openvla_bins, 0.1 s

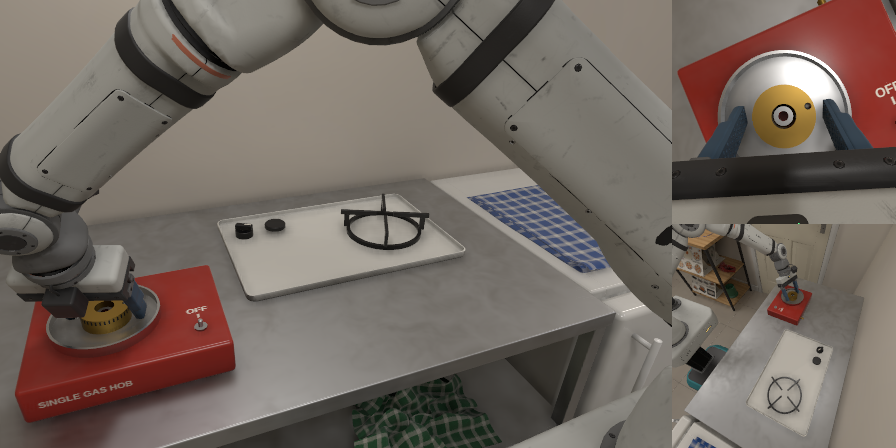R -293 107 611, -5 55 84, 100 0 6, 75. Camera 464, 3 -88 -47

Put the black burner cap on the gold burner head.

129 122 127 128 126 127 174
